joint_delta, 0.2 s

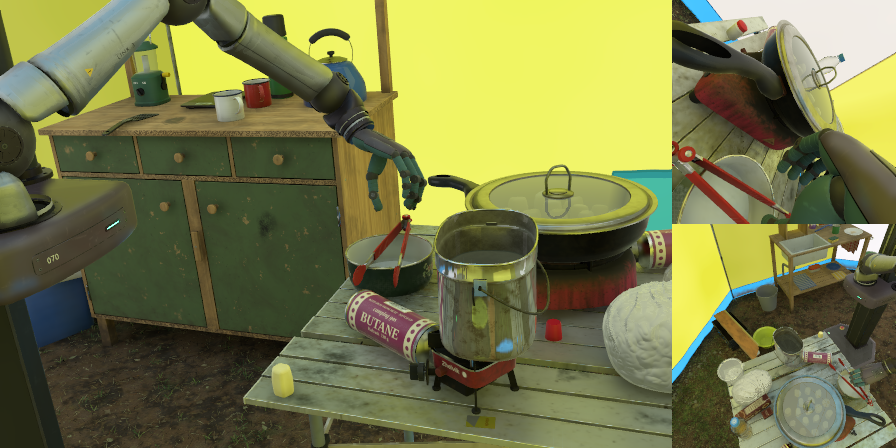R joints -67 64 -2 62 128 -63 -95, 441 487 142, 9 -37 -92, 100 4 8, 46, tips 15 16 124, 21 77 125, 4 77 125, -12 78 122, -27 80 109. Torso joints 650. Camera 851 -685 581, -38 85 -35, 92 38 -10

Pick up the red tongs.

R514530514476518526455501t500500500i500500500m500500500r500501500 T501
